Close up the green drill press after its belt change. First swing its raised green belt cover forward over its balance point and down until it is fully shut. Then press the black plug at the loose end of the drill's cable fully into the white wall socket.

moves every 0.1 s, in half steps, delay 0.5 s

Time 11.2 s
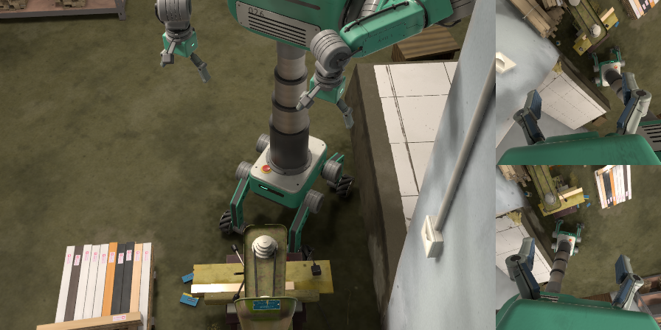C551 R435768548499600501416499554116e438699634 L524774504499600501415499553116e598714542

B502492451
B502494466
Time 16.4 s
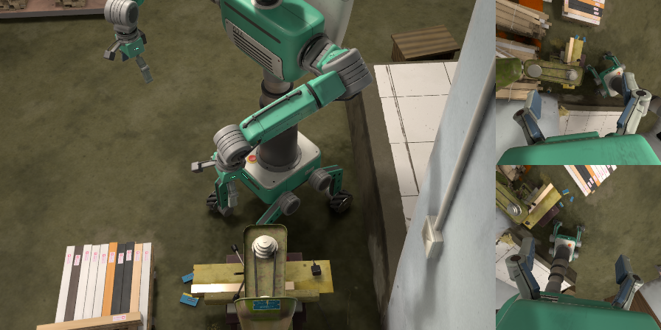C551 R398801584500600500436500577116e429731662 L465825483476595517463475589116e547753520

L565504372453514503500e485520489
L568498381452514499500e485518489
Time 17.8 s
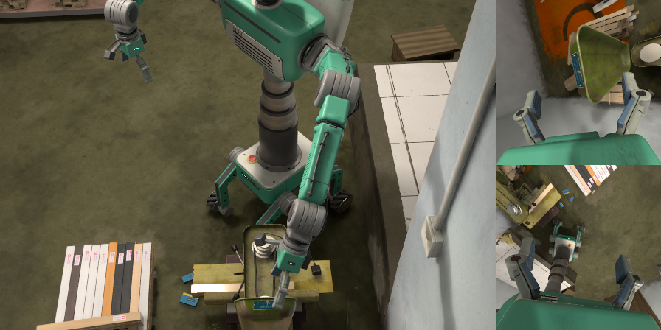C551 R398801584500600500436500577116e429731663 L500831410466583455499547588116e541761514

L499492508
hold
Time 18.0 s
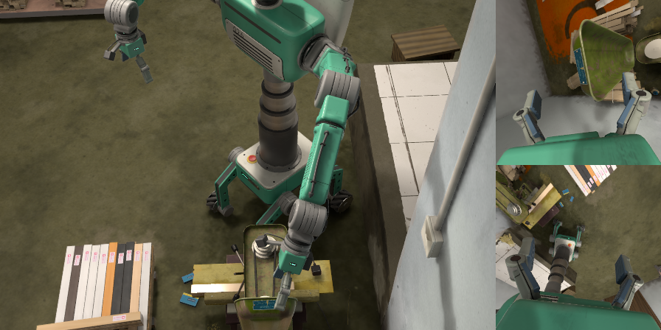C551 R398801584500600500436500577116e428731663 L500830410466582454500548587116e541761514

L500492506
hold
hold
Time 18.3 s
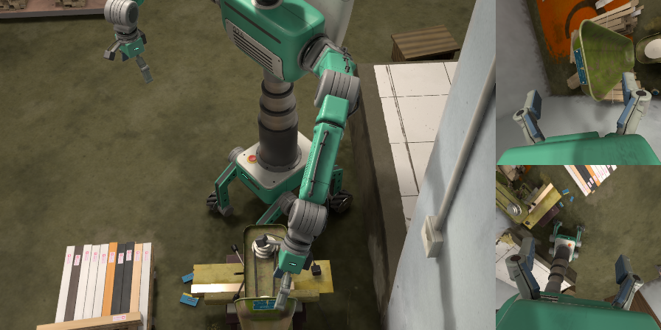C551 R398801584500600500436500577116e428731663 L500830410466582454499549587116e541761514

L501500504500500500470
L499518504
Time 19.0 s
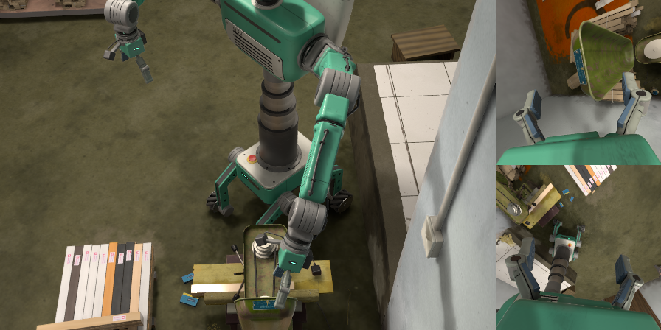C551 R398800584500600500436500577116e428731663 L500831411466582454499549587116e541761514

L496522524506500502500
L501498547510500501500
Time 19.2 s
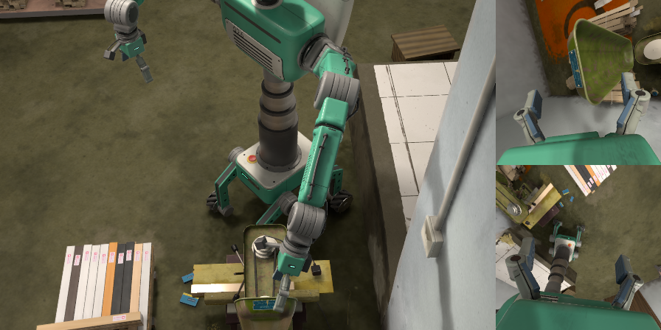C551 R398801584500600500436500577116e429731663 L499838411466583455499548588097e541764513

L500478570513500500500
L502476585515500499500
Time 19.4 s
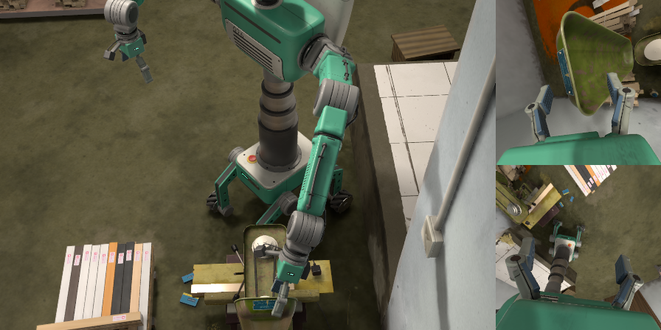C551 R398801584500600500436500577116e429731663 L499846410466583456499547588086e540768511

L499478599518500497500
L501480606517500499500
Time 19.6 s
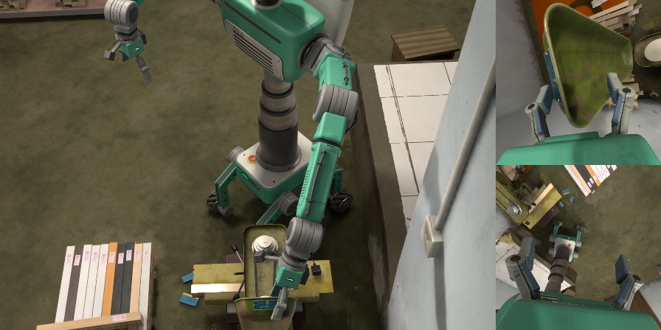C551 R398801583500600500436500577116e429731663 L498850411466584457499545589086e540769510

L501486612515500499500
L500494614513500498500
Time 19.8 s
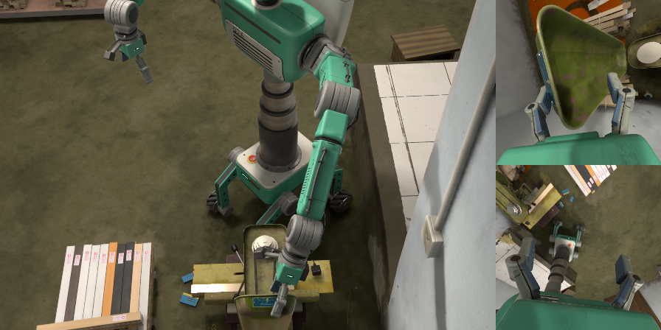C551 R398801583500600501436500577116e429731663 L498848417466585460499542591086e542764513

L500504614511500497500e497454541
L499514613509500499500e498462539
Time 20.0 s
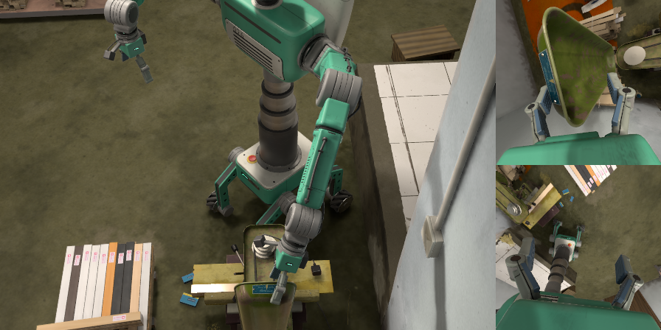C551 R398801584500600500436500577116e428731663 L498846426466587465499537593086e543757517

L500524609e498470533
L501532606499500497500e497476528
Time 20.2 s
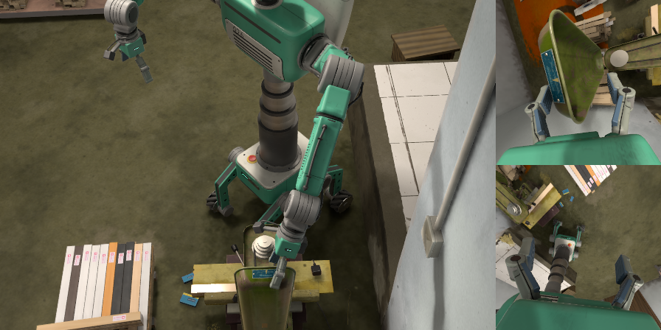C551 R398801584500600500436500577116e428731663 L498844438467589469498532595086e544750522

L502540602491500495500e486480523
L499546599487500496500e475486517
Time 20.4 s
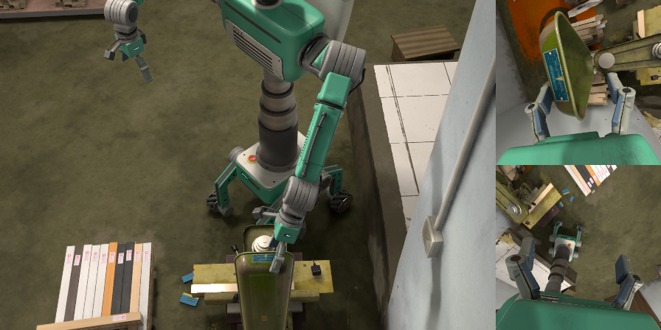C551 R398800584500600500436500577116e428731663 L498844449467590472498529596086e544744527

L500552597485498495500
L500556595482498492500
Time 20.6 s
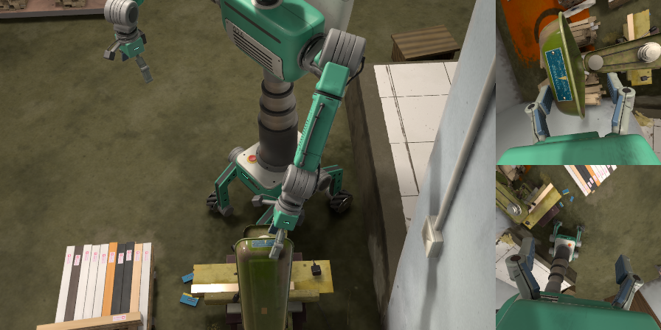C551 R398801584500600500436500577116e428732662 L498847460468591473498528596086e545740531

L500560589478496491500
L500566584478496491500
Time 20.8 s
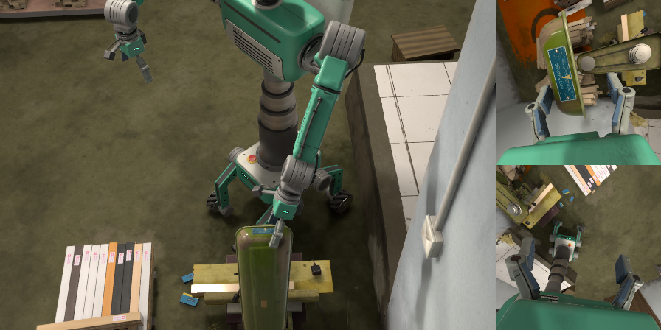C551 R398800584500600501436500577116e428732662 L498851470469591471499530595086e544738534

L501572580476494490500
L501574574474494489500
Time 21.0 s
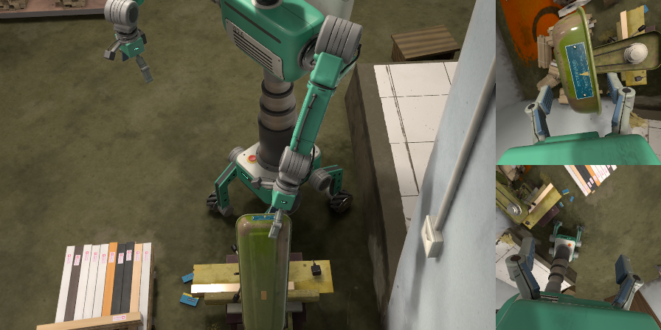C551 R398800584500600500436500577116e428731662 L498857480471589466499536593086e540736536

L500578570473494491500
L500580565475494492500
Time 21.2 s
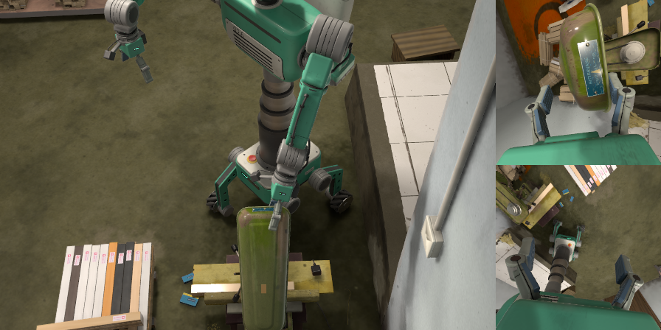C551 R398801584500600500436500577116e429731662 L498863489474587459499543590086e533737537

L500586559475492492500e373636496
L500588552473492491500e381650509
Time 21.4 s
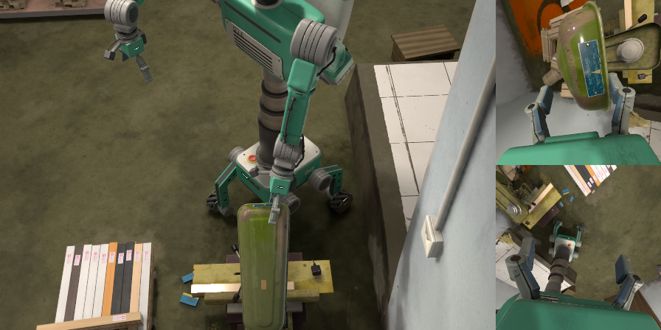C551 R398800584500600500436500577116e429731662 L498871498478584451499550587086e522742535

L501594549473492491500e394660520
L500594544473492491500e412660532
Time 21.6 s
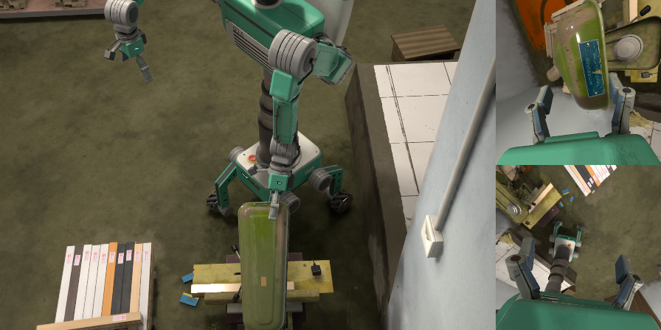C551 R398801584500600500436500577116e429731662 L498879505483580443499558581086e507751534

L500592538475492494500
L500586532475492494500
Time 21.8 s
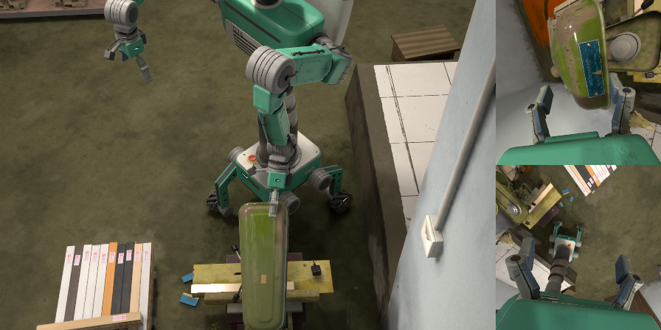C551 R398801584500600500436500577116e429731662 L498888511486575436499565576086e494765533

L500578525478492495500
L499566523482494496500
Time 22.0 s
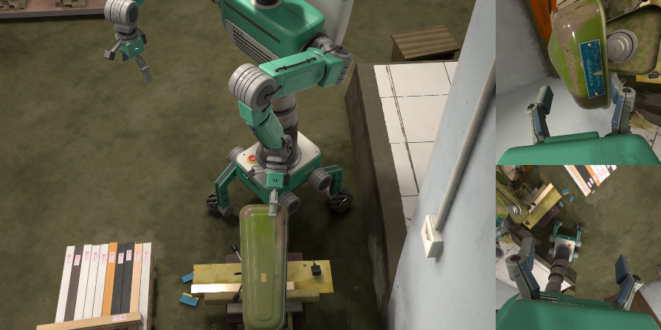C551 R398801584500600500436500577116e429732662 L498898516491569428499572570086e483781535

L499550523488496498500
L500538525492498498500
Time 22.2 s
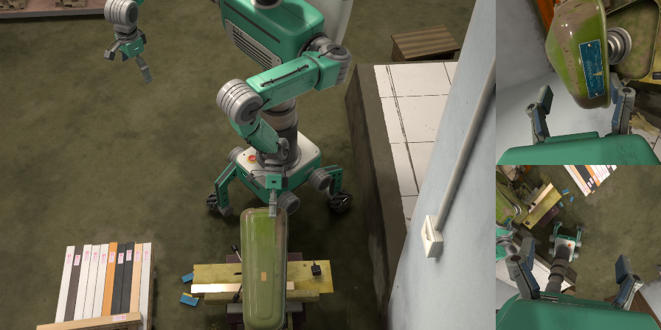C551 R398800584500600500436500577116e429731662 L498908520495562422499578563086e475798539

L501528523
L501524521500500500500
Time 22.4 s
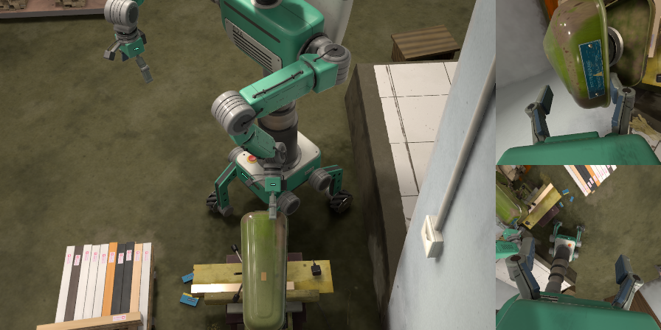C551 R398801584500600500436500577116e429731662 L498917523498556417499583556086e471811543

L501520517
L501518515
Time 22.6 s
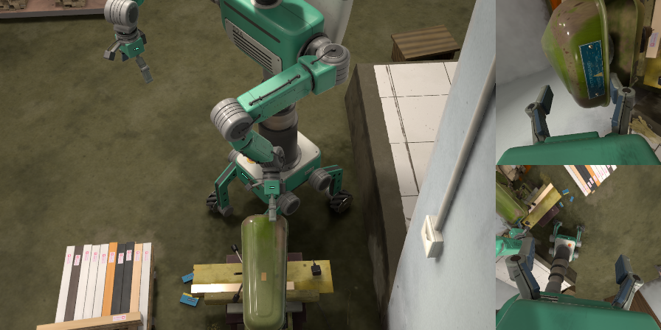C551 R398801584500600500436500577116e429731662 L498923525500551414499586551086e470820546

L499520515
L500522513
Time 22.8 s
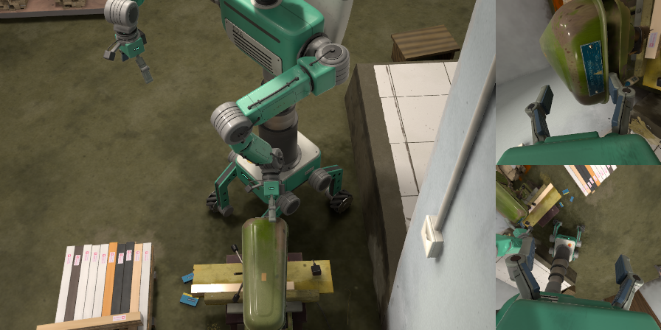C551 R398801584500600500436500577116e429731662 L498927527501550413500587550086e470824548

L500524513
L501524511
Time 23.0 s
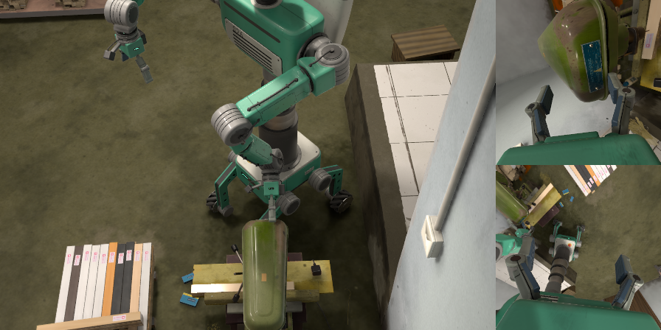C551 R398801584500600500436500577116e429731662 L498929529501550413499587550086e470827549

L501516509
hold
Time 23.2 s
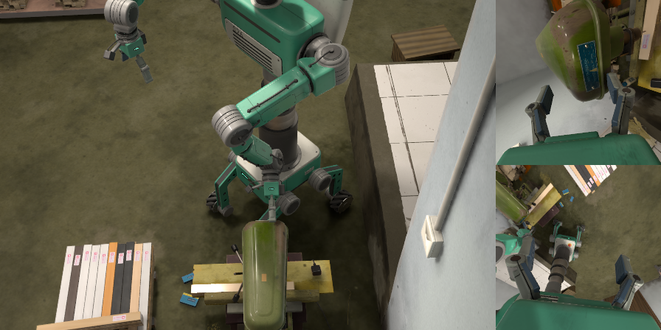C551 R398801584500600500436500577116e429731662 L498931530501550413499587550086e470829550

hold
hold
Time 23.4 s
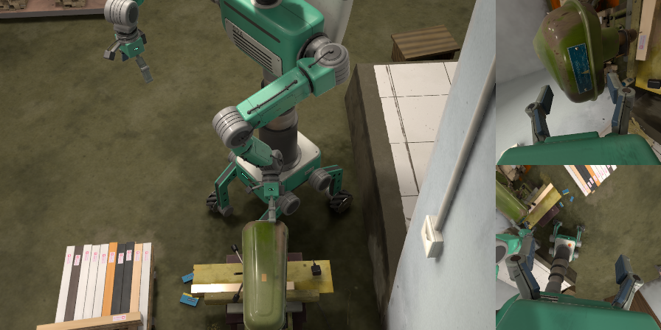C551 R398801584500600500436500577116e429731662 L497934531501550413499587550086e470832551

hold
hold
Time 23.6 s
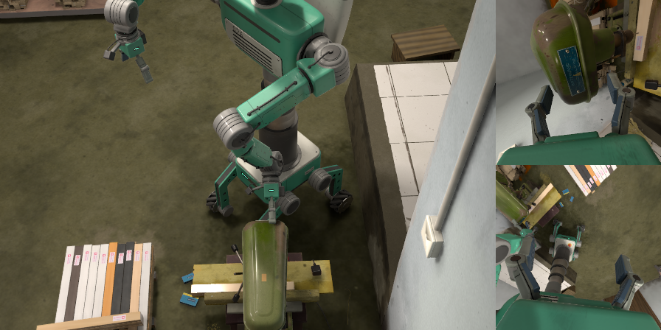C551 R398801584500600500436500577116e429731662 L498937532501550413499587550086e471834552

L501498498
hold
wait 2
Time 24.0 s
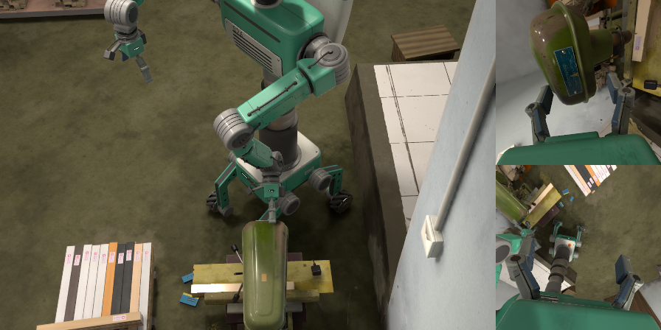C551 R398801584500600500436500577116e429731662 L498937532501550414499586550086e471834552

L502486520500500500476e499496497
L503476537e504496489
L507468555501494503500e508496482
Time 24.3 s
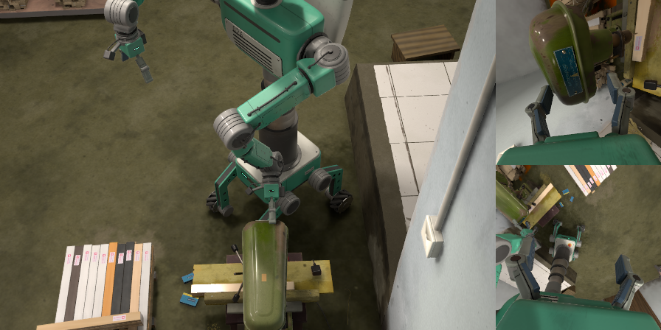C551 R398801584500600500436500577116e429731662 L498937531501550414499586550086e471834551

L517468558504488506500e508494484
L531484542509480511500
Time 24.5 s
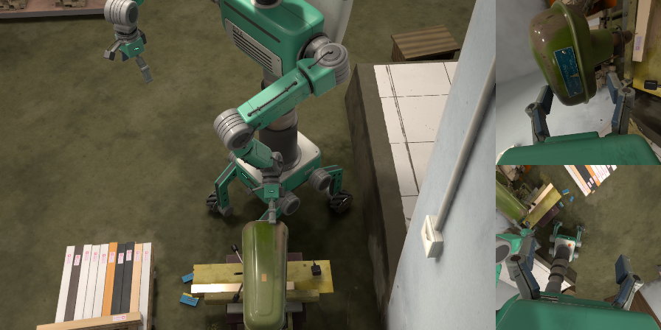C551 R398801584500600500436500577116e429731662 L498937531501550414499586550086e471834551

L541504516514474515500
L548516501517468518500e521494463
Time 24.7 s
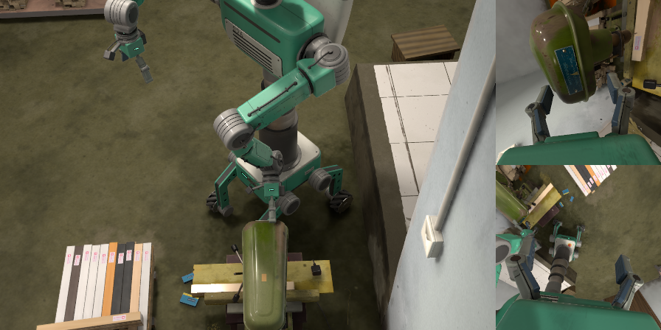C551 R398801584500600500436500577116e429732662 L498935535501551414499586551086e471834551

L550518495517468518500
L549516497517468518500
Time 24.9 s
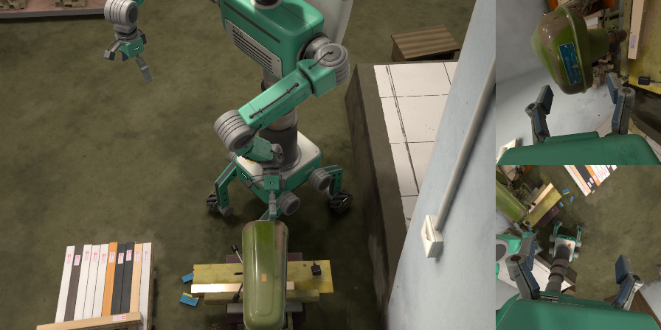C551 R398800584500600500436500577116e429732662 L499932541503552415496585552086e472833549

L549516497518468516500
L547516499518466516500
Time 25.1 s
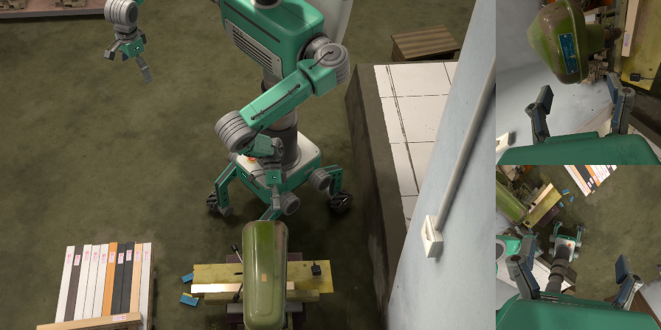C551 R398801584500600500436500577116e429732662 L503932543508556417487583555082e474833546

L547518499518466516500
L547518499517468518500
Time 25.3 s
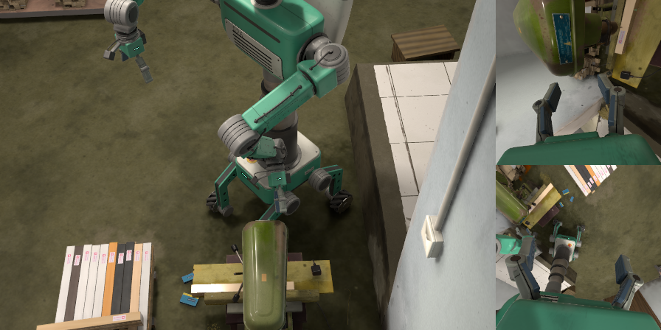C551 R398801584500600500436500577116e429732662 L508934543513561422475578557062e476832542

L547516499517468518500
L549516499517468518500
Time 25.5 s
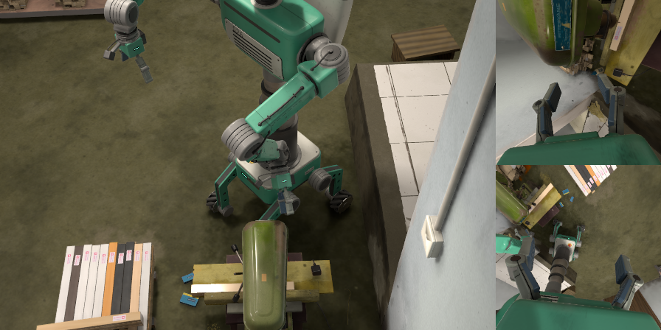C551 R398801584500600500436500577116e429732662 L513936542517567428464572558062e480832537

L547516499517468518500
L546520496517468518500e580494442
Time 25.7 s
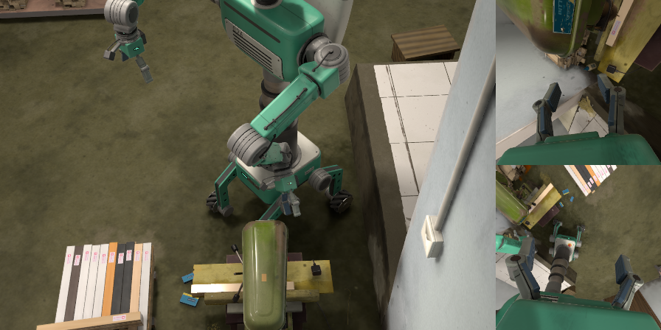C551 R398801584500600500436500577116e429732662 L518938542522572435452566558062e485832531

L540526494518468516500
L532546487518468516500
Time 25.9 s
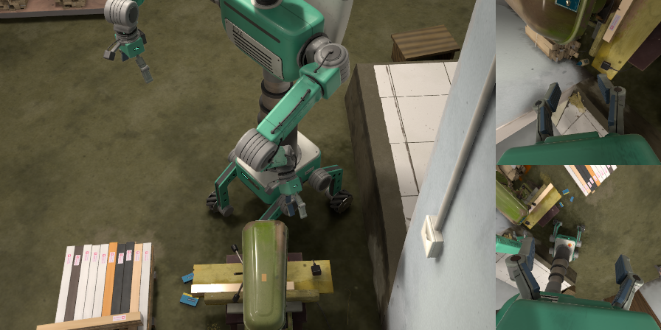C551 R398801584500600500436500577116e429732662 L522940542524578442442560555062e491832525

L521564482517468518500
L514576477517468518500
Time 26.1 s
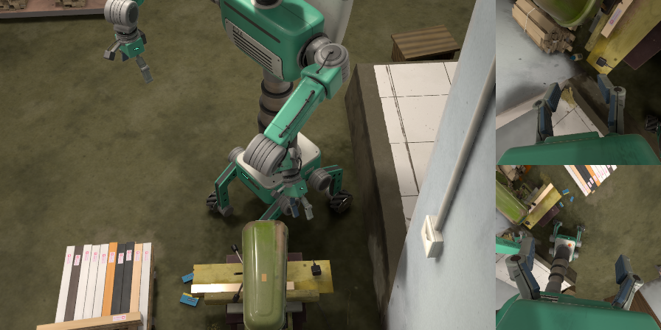C551 R398801584500600500436500577116e429732662 L527942542525582449432552551062e498831520

L511578474519468519500
L509578473519468519500
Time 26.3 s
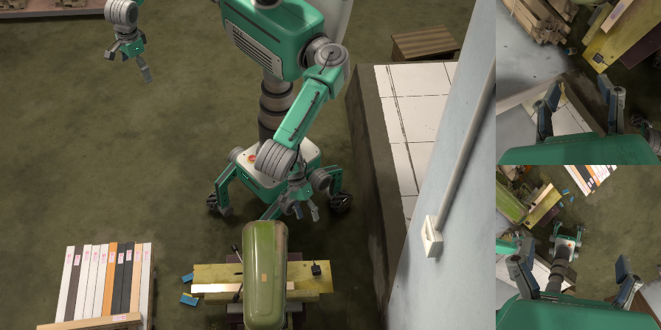C551 R398801584500600500436500577116e429732662 L532945541525587457423545546062e506831514

L509580473517468518500
L511580474517468518500e568542499
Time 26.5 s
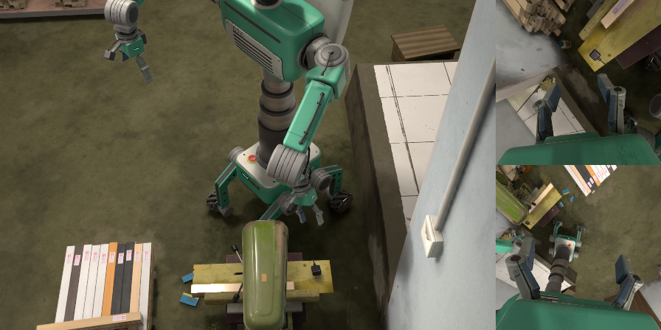C551 R398801584500600500436500577116e429732662 L534952539524591465416537539062e514833511

L511580472517468518500e568546505
L511578472517468518500
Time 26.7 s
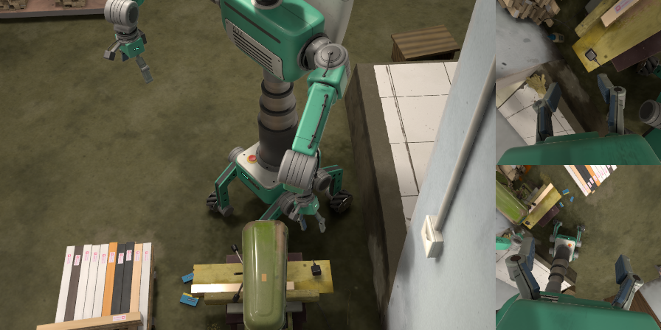C551 R398801584500600500436500577116e429732662 L535960536522594474410529531062e521836510

L508580475517470518500
L506584483515472518500
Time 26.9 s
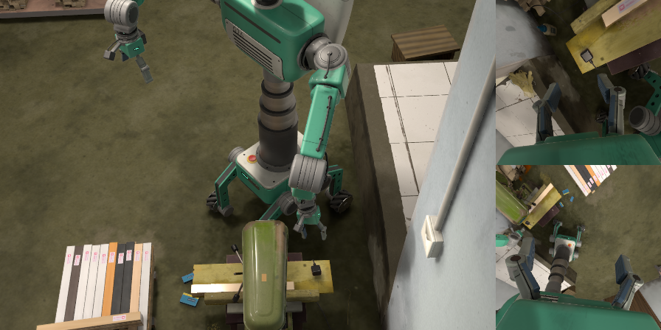C551 R398801584500600500436500577116e429732662 L536969533518597482405522522062e527839509

L505584491512476514500
L502570501509484511500
